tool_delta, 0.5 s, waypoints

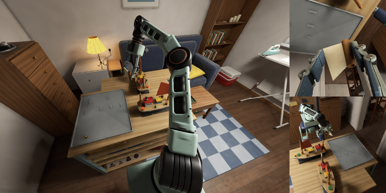R -104 354 577, -31 87 -37, 77 0 -64, 60. Base. Head -16 45. Camera 1533, 0 71 71, 100 0 0

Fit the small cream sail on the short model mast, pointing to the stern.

R551569552504487507490 B500500500
